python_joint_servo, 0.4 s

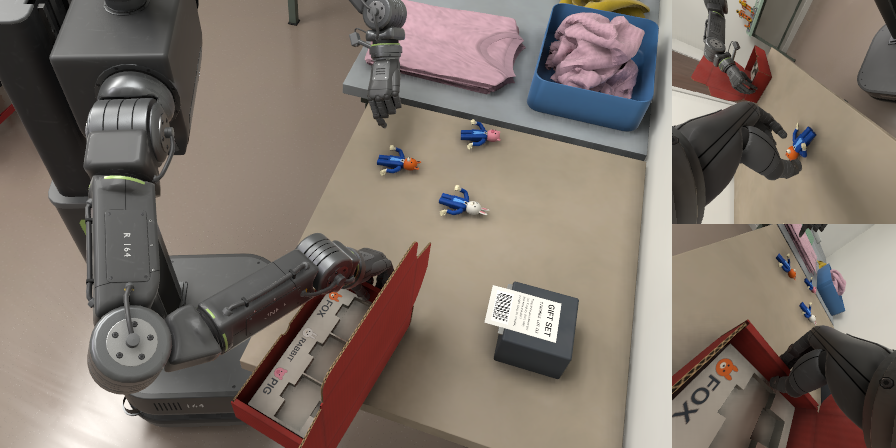R joints 1 77 -22 125 65 -41 -22, 420 -283 829, 22 -14 -97, 55 84 0, 11, tips 12 25 105, 18 45 106, 3 52 105, -11 48 102, -24 46 92. L joints 90 50 -108 104 -61 42 97, 480 111 871, 30 -12 -95, 37 93 0, 22, tips 12 -15 104, 12 -63 105, 5 -36 62, -8 -34 56, -18 -33 50. Torso joints 681. Base. Camera 344 -871 1760, 2 62 -79, 100 -3 0
right.servo_j([0.020, 1.338, -0.387, 2.179, 1.140, -0.722, -0.379])
right.gripper.move(0.011)
right.move_thumb(0.012, 0.025, 0.105)
right.move_index(0.018, 0.045, 0.106)
right.move_middle(0.003, 0.052, 0.105)
right.move_ring(-0.011, 0.048, 0.102)
right.move_little(-0.024, 0.046, 0.092)
left.servo_j([1.576, 0.875, -1.891, 1.817, -1.064, 0.725, 1.699])
left.gripper.move(0.022)
left.move_thumb(0.012, -0.015, 0.104)
left.move_index(0.012, -0.063, 0.105)
left.move_middle(0.005, -0.036, 0.062)
left.move_ring(-0.008, -0.034, 0.056)
left.move_little(-0.018, -0.033, 0.050)
torso.move(0.681)
base.move(0.000, 0.000, 0.000)

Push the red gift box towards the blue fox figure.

right.servo_j([0.160, 1.163, -0.462, 2.194, 1.051, -0.896, -0.371])
right.gripper.move(0.000)
right.move_thumb(0.014, 0.040, 0.101)
right.move_index(0.017, 0.040, 0.103)
right.move_middle(0.003, 0.049, 0.104)
right.move_ring(-0.011, 0.047, 0.102)
right.move_little(-0.023, 0.045, 0.092)
left.servo_j([1.576, 0.875, -1.890, 1.816, -1.063, 0.726, 1.699])
left.move_ring(-0.008, -0.034, 0.055)
left.move_little(-0.018, -0.033, 0.049)
